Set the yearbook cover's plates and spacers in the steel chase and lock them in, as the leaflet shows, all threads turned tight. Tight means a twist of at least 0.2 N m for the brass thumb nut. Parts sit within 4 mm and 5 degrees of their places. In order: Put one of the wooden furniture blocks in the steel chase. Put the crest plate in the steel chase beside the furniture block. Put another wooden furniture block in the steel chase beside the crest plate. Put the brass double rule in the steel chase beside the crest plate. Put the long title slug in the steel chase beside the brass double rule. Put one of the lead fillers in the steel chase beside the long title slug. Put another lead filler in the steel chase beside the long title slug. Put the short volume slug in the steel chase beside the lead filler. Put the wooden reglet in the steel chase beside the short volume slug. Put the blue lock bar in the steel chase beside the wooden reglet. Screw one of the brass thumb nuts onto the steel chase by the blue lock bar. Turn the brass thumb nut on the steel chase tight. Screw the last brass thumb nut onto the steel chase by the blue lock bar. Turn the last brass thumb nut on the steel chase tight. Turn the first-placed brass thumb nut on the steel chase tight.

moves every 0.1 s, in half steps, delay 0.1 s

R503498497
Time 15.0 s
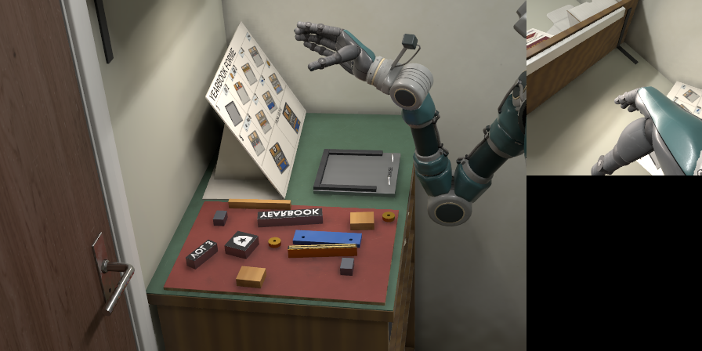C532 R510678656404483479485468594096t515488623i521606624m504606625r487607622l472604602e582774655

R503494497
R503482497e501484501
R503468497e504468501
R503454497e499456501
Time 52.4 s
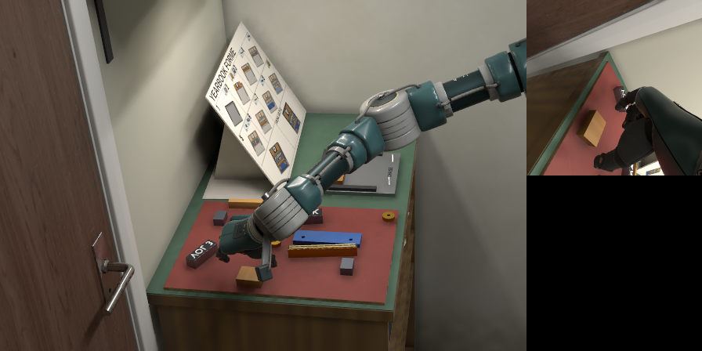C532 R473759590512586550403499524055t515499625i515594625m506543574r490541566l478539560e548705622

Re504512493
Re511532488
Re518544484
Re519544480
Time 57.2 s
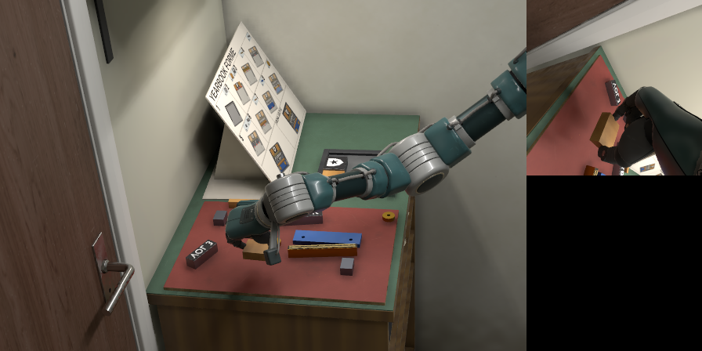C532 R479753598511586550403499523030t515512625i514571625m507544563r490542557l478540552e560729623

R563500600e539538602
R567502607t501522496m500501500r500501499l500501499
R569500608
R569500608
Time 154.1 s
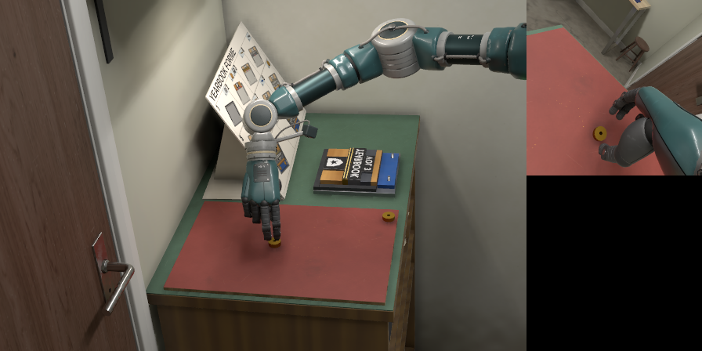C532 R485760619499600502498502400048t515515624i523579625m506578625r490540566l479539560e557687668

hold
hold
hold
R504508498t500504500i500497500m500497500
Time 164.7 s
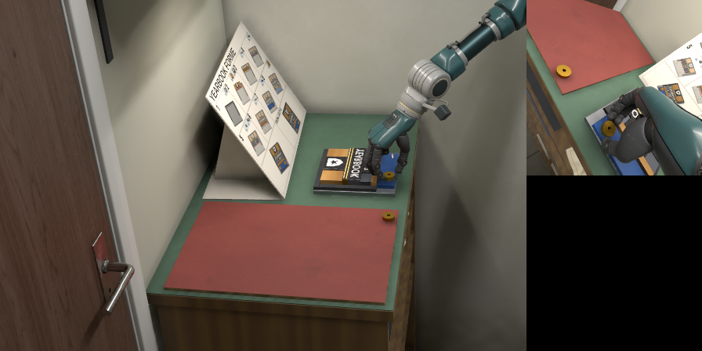C532 R550764669501600502409502459028t515525624i523569625m506569625r490541565l478540558e640678707

R500498497500448500500r500499501
R501500496500444500500
R501500496500432500500
R503498497500420500500
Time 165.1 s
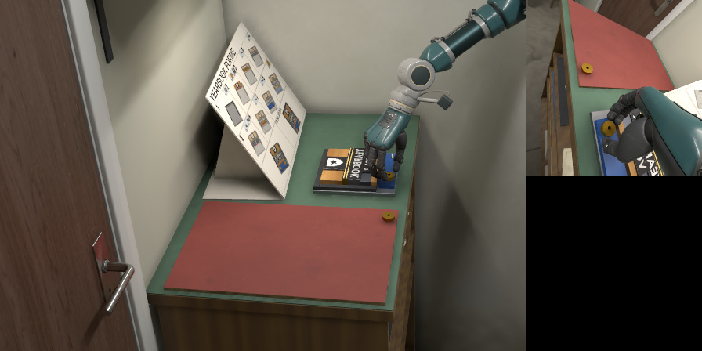C532 R551764669500600502432502427028t515525624i523569625m506569625r490540566l479540559e635679708

R501498496500408500500
R500498497500396500500
R500500497499390499500e413532490
R503504497500388497500
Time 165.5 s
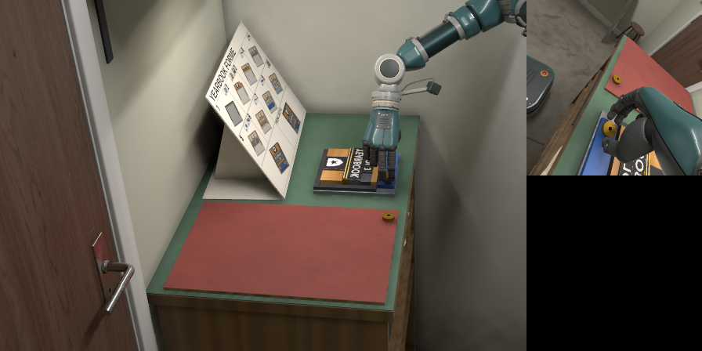C532 R550764669499600502496502400028t515525624i523569625m506569625r490540566l479540559e619683707

R504506498501400499500
R501504499503420500500
R503504500501448499500
R503502500501478499500
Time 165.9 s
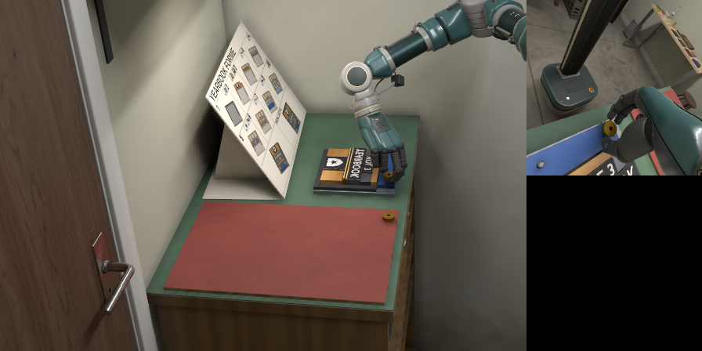C532 R550765669499600501558502419028t515525624i523569625m506569625r490540566l479540559e606688705

hold
hold
Rm500499500
R501500496t500504501i500496501m500495500
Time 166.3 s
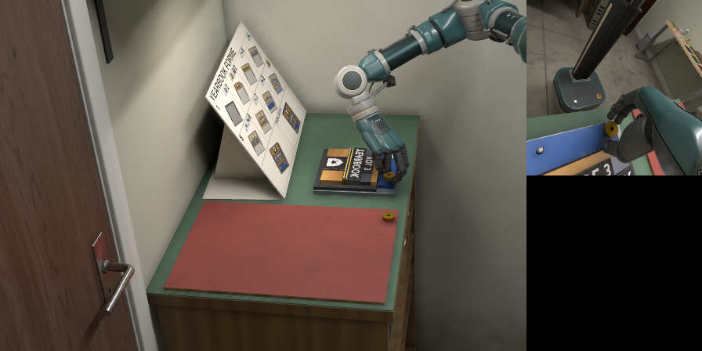C532 R550765670499600501562501422028t515525624i523569625m506569625r490540566l479540559e606688705

R501500496500502500500m500495500
R501500496500504500500t500505500i500495500m500495500
R501498499500506500500t500506500i500493500m500495500
R501498499500520500500t500501500i500495500m500494500
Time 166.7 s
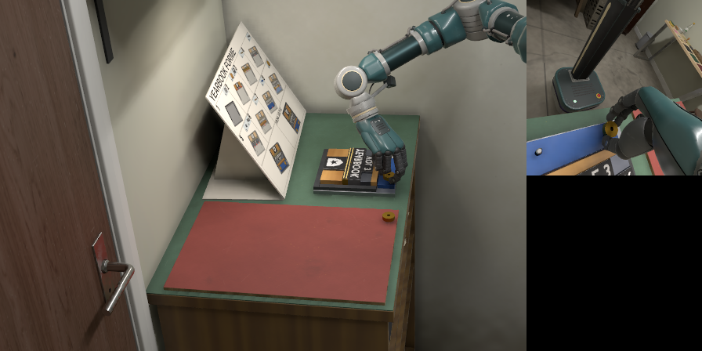C532 R550765669499600501561501421020t515528625i524564626m506564626r490540566l479540559e606688705

R503500497501542501500t501507498i500496498m500497498r500500499
R504500498501570501500t502514496i499494497m500495497r500500497l500500498
R503500500500592500500t503520494i498492497m500493496
R503498500499602501500r500500497l501500497
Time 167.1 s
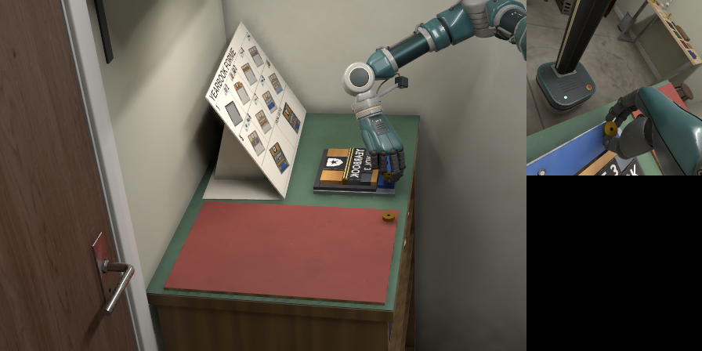C532 R550766669500600502527502404018t514530625i524563625m506562625r490540564l479540558e616685707

R503498497499604501500i498490497m500492496r500500497
R503498497499604501500r500500497l501500498
R503498497500600500500r500500497l500500498
R503498497501582501500
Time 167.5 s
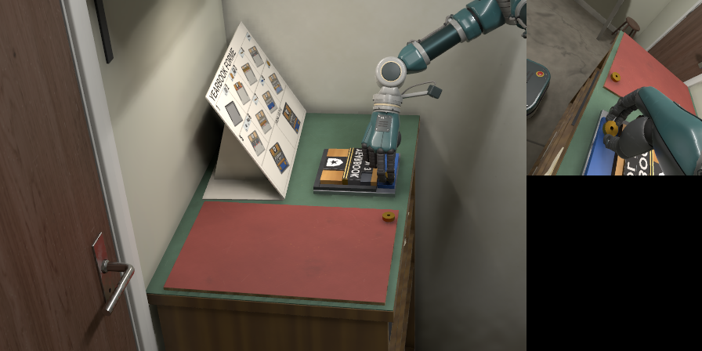C532 R550766669501600501453501412017t514531624i524563626m507563625r491540561l479540555e632680708

R503498497500564503500t504517495m499491497r500500497l500500498
R503498497499554501500
R503498497500552500500r499501498l500501498
R503498497500550500500
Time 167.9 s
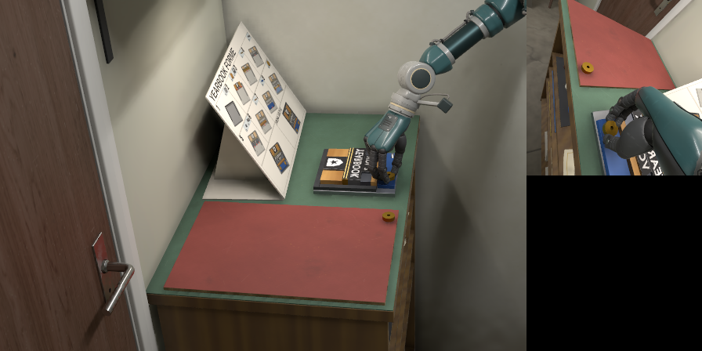C532 R550766669501600501418501443017t514531624i524563626m506562625r491540558l479540553e637676708

R503498497500550500500
R503498497500550500500r500502499l500501499
R503498497501550501500
R503498497501554501500
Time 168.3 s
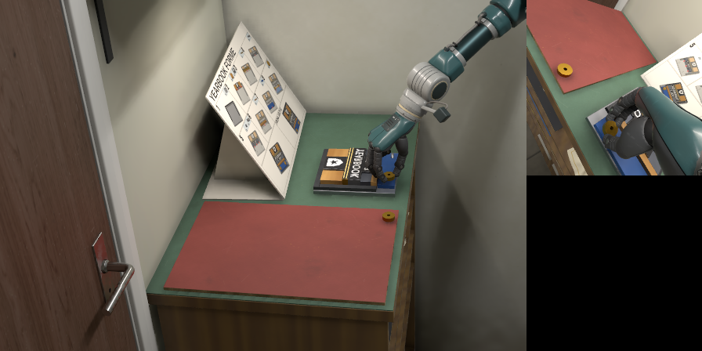C532 R550766669501600500403501476017t515531625i524563626m506562625r490542557l478541552e638676707

R503498497500564500500
R501498496500574500500
R500498497500584500500
R500498497500596500500
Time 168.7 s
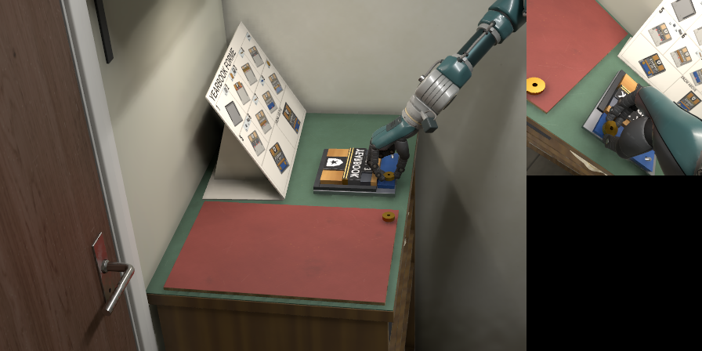C532 R550766669501600500403501525017t515531625i524563626m506562625r490542556l478542551e632680708

R500498497501604499500e407534497
R500498497501606499500
R501498499501606499500e398528483
R501498499501606499500t504519494m500493497r500501499
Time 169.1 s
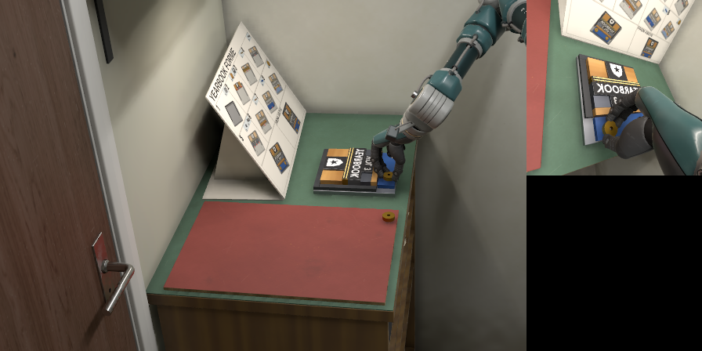C532 R550765669500600499446501584017t514530625i524563626m506562625r490542556l478542551e612687706

R501498499503592497500e420518477
R501498499501572499500
R501498499501544499500
R501498499500520497500
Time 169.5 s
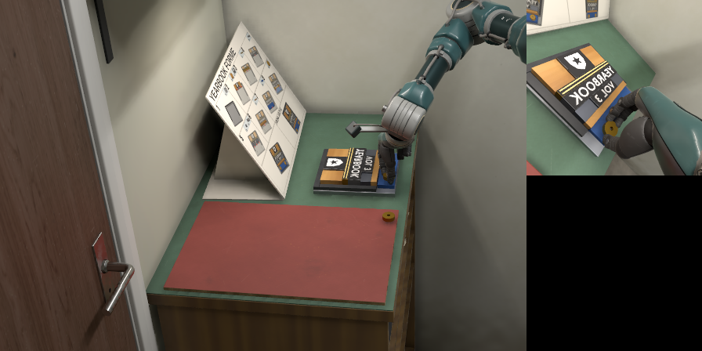C532 R550765669499600500504500600017t515530625i524563626m506562625r490543556l478542551e600690702

hold
hold
R501494499500486500500t503512497i499493498m500495498
R501492499500468500500t501503500i500498500m500499500
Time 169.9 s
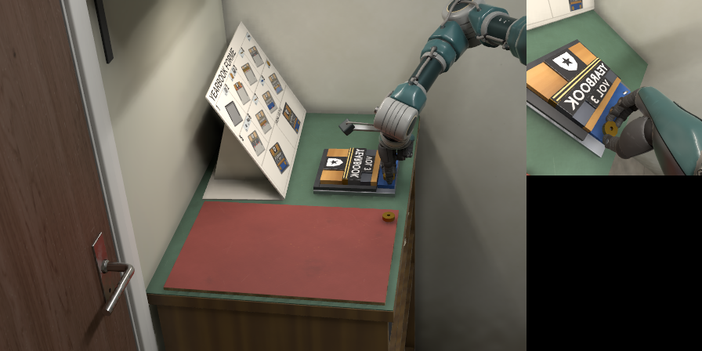C532 R550765669500600500507500600017t515530625i524563626m506562625r490543556l478542551e600690702

R501490499500438500500t500499500i500501500m500501500
R500488497500410500500t499499500i500501500m500502500
R503492497500396500500t499499499i500502499m500502499
R506498497500392500500t499498500i500503500m500502500
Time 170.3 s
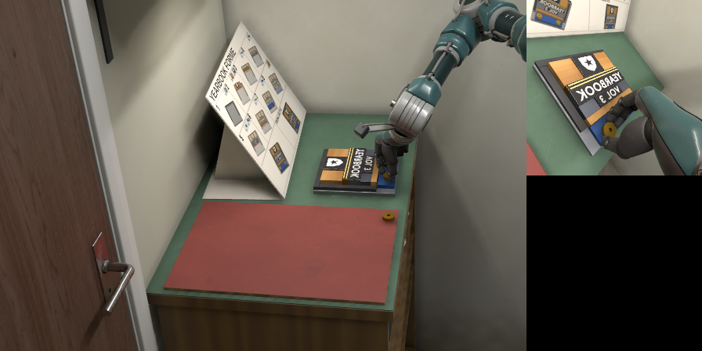C532 R549764669500600500457500590021t515528625i524564626m506563626r490543556l478542551e614686707

R506500497500392500500t499496499i500505500m500505500r500499502l500499501
R503500497500394500500t500497500r500497503l500499504
R503500497499400501500r500498506l500499503
R503500497499406501500r500499504l501499505
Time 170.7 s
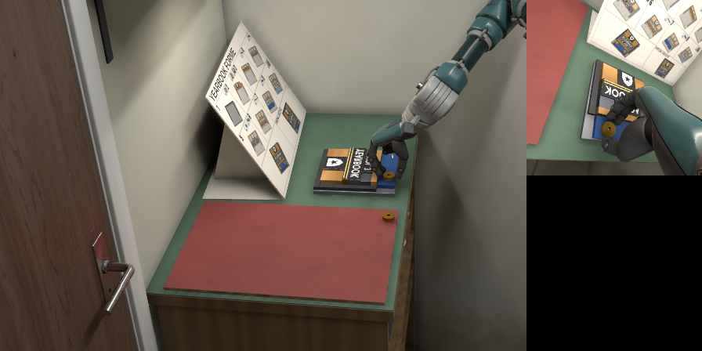C532 R550764669502600501406501534029t515524625i524569626m506568625r490541558l478540554e634679708

R503498500499422501500t500501500
R501498499499438501500r500500502l501499504
R500498500497450500500r500500502l500500502
R499498499500452500500r500500502l500500502
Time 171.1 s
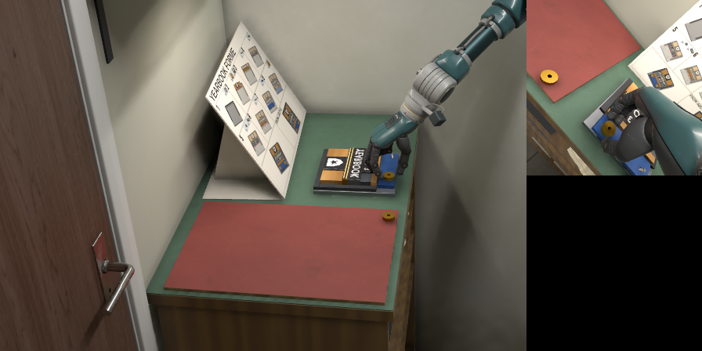C532 R551764668501600501402501480029t515525625i524569626m506568625r490540563l479539558e639675707

R500498497500452500500r500500502
R501500496500452500500r500500502
R501500499500452500500r500500502
R501500499500452500500
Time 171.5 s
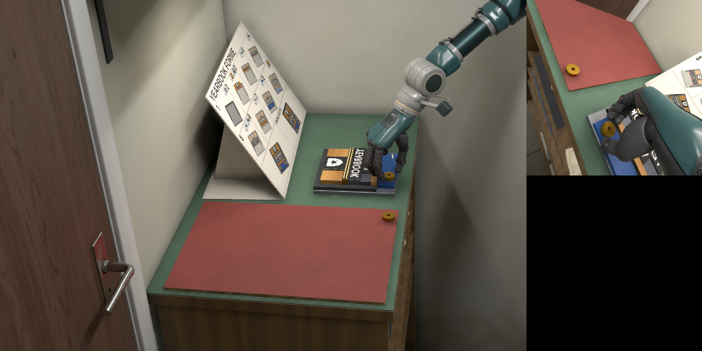C532 R550764669501600502415501448029t515525625i524569626m506568625r490540565l479539560e637675708

R501500496500450500500
R501498496500438500500
R501498496500420500500
R501498496500406500500
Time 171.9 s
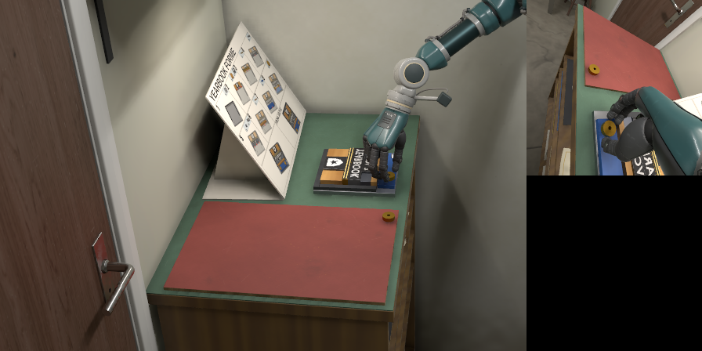C532 R551764669500600502444502417029t515525625i524569626m506568625r490540566l479539560e631679708

R501500496499398499500
R500500497499394499500e423548491
R501502499500394500500
R504506498501402499500
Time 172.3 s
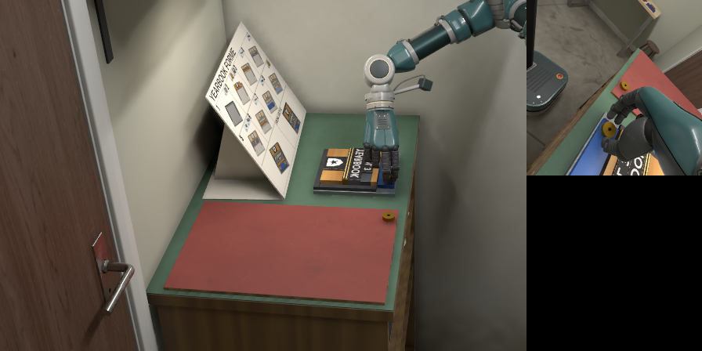C532 R550764669499600500515501401029t515525625i524569626m506568625r490540566l479539560e616688707

R503506500503420500500
R503504500503446500500
R503502500501474499500
hold
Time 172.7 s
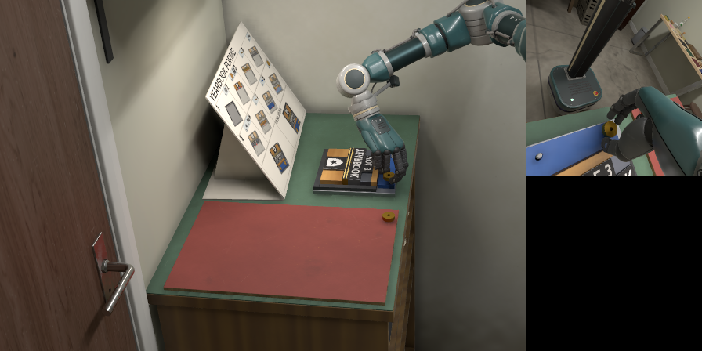C532 R550765669499600500562501421029t515525625i524569626m506568625r490540566l479539560e608692704

hold
hold
R501500496t500506500i500494500m501495500
R501500496501502501500
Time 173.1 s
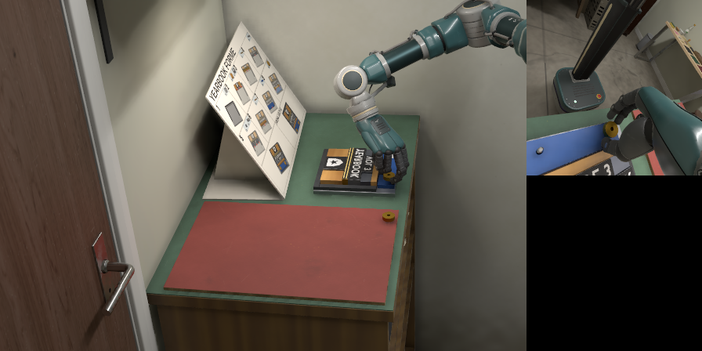C532 R550766669499600500562501422026t515526625i524568626m506567625r490540566l479539560e607692704

R501500496501504501500t500506500i500494500m500495500
R501500499500508500500t500500499i500494500m500495500
R501500499500522500500t500505498i500497499m500498499
R501500499500544500500t501513497i499495498m500496498r500500498l500500498
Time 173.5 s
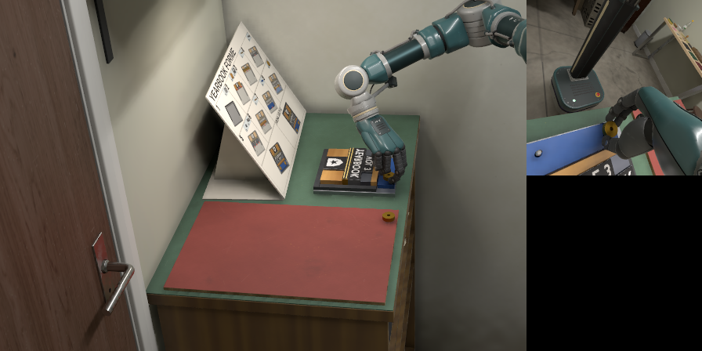C532 R550766669499600501556501417020t515528624i524562626m507563626r490540566l479539560e609692705

R503500500500574500500t502519495i498493497m499494497r500500497
R503498497500598500500t502517495r500500497l501500497
R503498497500610500500t502514496i499494498r500500497
R503498497499610501500t503515496i499493498m500493497r500500497l501501498
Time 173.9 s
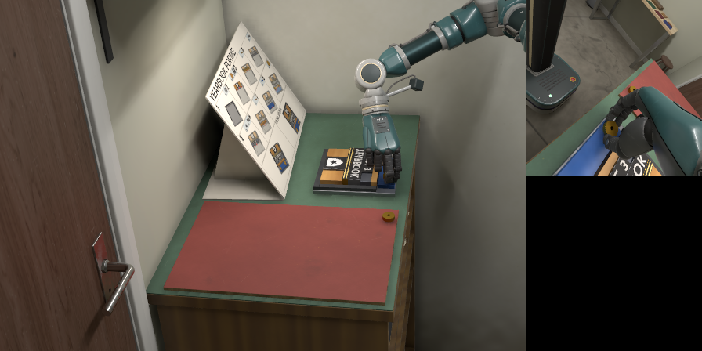C532 R550766669500600501493502400018t514530624i524563625m506563625r490540563l479539557e622685708

R503498497500600503500t503517495i499491497m500492497r500500497l500500498
R503498497501592501500r500500497l500500498
R503498497500580500500i498491497r500500497l500500498
R501498499499564501500l500501498
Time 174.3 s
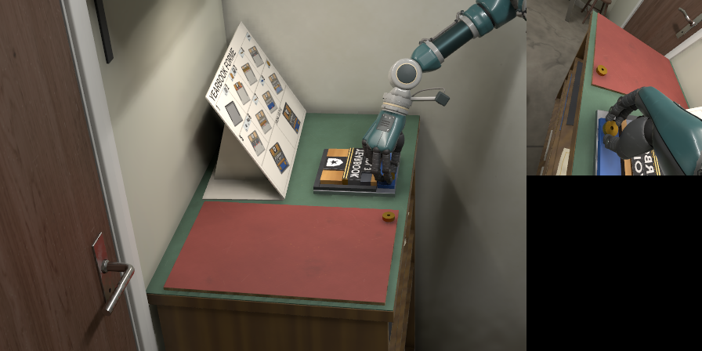C532 R551766669501600501432502427017t514530624i524563625m506563625r491540559l479540554e633676708

R501498499500550503500
R503498497501546501500t503512497i499493498m500494498r499501498l500501498
R503498497500546500500e514498500
R501498496500546500500m500494497r500501499
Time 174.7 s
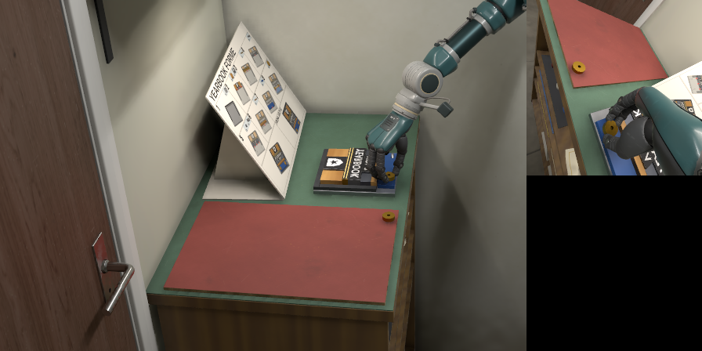C532 R551766669501600501410501456018t515530624i524563625m506564625r490541557l478541552e636674708

R501498496500548500500t502514496i498492498m500493497r500502499l500501499
R501500496500550500500
R501498496500550500500
R501498499500554500500t503516495i498491497m499492497
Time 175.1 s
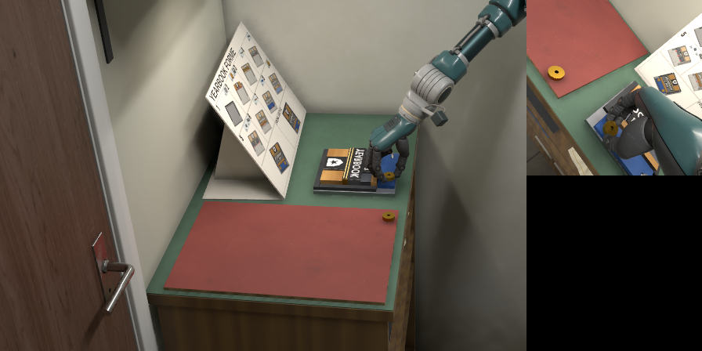C532 R551766668501600500401501490018t515530624i524563626m507564625r490542556l478542551e637675708

R501500499500570500500t503514496i499492497m499493497
R501498499501588501500t503512497i499493498m499494498
R500498497501602501500t502513496m500494497
R499498499500608500500t502515495i498491497m500493497
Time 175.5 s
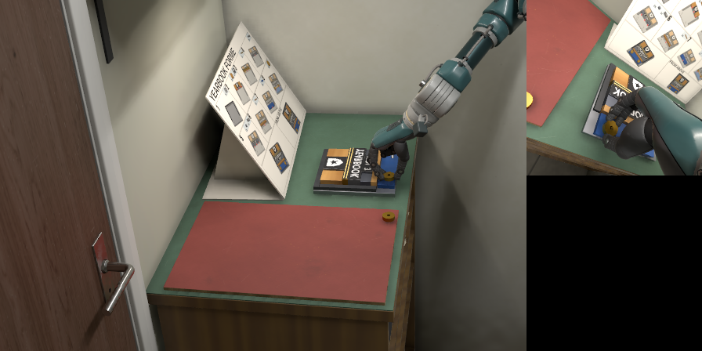C532 R550766668500600500413501549018t515530624i524563626m506563625r490543556l478542551e628682708

R499498499500612500500t502517495i498490497m500492497
R500500500501612499500e402550482
R501498499501598499500m500493497
R501498499501578499500
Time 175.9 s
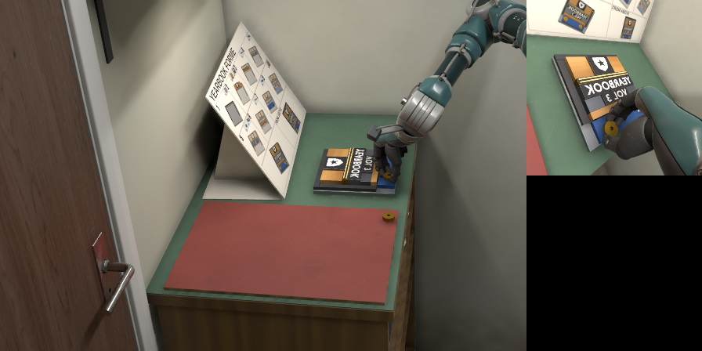C532 R550765669499600499472501596018t515529625i524562625m506562625r490543556l478542551e609692705

R501498499501548499500
hold
hold
R503494500499488499500t502517495i499493498m500494498
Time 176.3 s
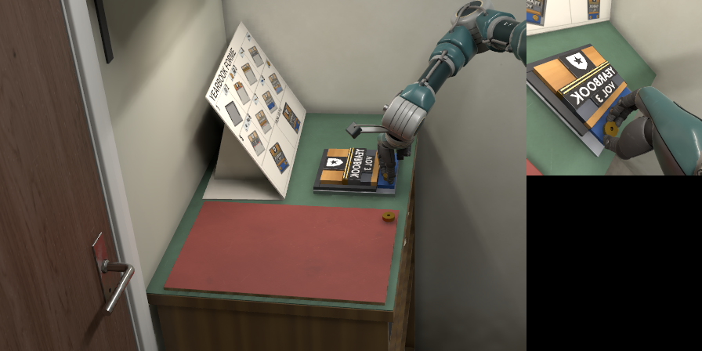C532 R550765669500600500493500600018t515529625i524562625m506562625r490543556l478542551e605695703

R501490499500468500500t501508498i499497499m500497499
R501490499500434500500t500499500i500500499m500501500
R501488499500402500500i500501500
R503490497500388500500t500499500i500501500m500502500
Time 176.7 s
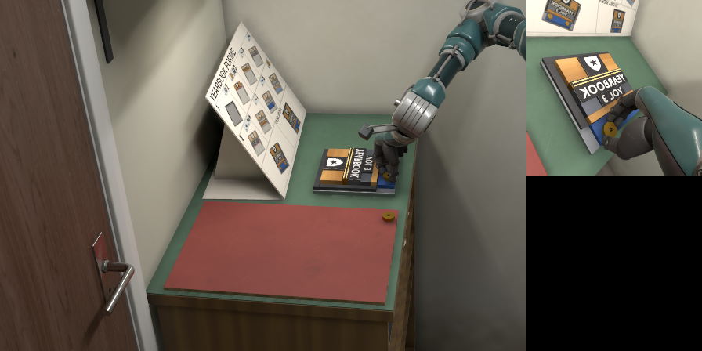C532 R550764669500600500450501587020t515528625i524563625m506563625r490543556l478542551e615689706

R504496496500384500500t500498500i500503500m500503500
R503500497500384500500t500496500i500505500m500505500r500499502l500499501
R503500497499388501500r500498506l501497503
R503498497499410501500r500499505l500499504
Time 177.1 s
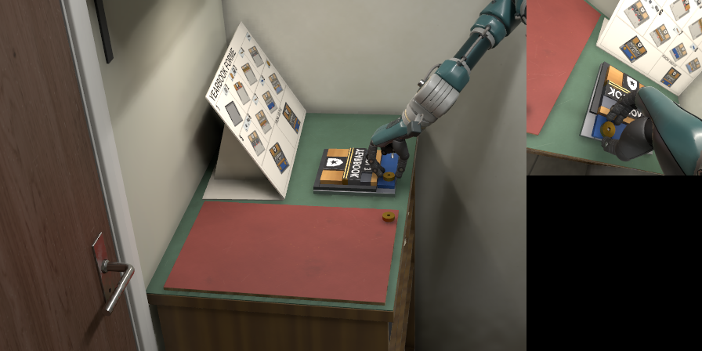C532 R550764669501600501402501521028t515525625i524568625m507568625r490541558l478541552e634677708

R501498499499432501500t500500499l500499503
R501498499497442500500r500500502l501499505
R501498499497446500500r500500502l501499504
R500498497499450501500r500500502l501500504e489474498
